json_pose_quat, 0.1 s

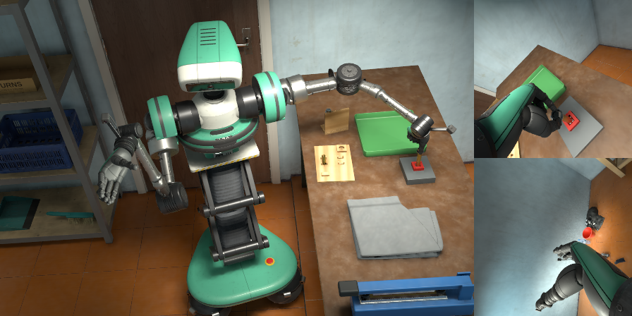R 515 -364 565, 96 23 17, 28 -88 -39, 96, tips 15 -12 123, 21 106 124, 4 106 125, -13 107 122, -28 104 102. L 265 734 131, 2 2 -100, 88 -47 1, 7, tips 15 -30 124, 16 -60 125, 7 -44 74, -10 -40 65, -21 -39 59. Base. Camera 1652 -223 1574, -74 13 -67, 25 96 -10
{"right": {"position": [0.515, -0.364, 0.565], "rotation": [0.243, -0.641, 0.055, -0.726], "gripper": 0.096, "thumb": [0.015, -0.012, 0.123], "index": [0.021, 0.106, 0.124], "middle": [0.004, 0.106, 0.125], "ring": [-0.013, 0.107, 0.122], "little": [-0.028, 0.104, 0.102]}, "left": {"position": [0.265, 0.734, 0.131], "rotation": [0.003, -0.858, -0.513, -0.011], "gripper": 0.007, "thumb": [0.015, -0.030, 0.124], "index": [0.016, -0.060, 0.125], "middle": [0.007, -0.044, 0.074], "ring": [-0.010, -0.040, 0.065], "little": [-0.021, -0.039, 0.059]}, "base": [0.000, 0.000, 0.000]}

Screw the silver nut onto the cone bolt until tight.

{"right": {"position": [0.515, -0.365, 0.565]}, "left": {"position": [0.264, 0.735, 0.131], "rotation": [0.006, -0.944, -0.331, -0.012], "gripper": 0.000, "thumb": [0.016, -0.041, 0.121], "index": [0.017, -0.050, 0.122], "middle": [0.007, -0.044, 0.071], "ring": [-0.010, -0.040, 0.063], "little": [-0.021, -0.039, 0.056]}}
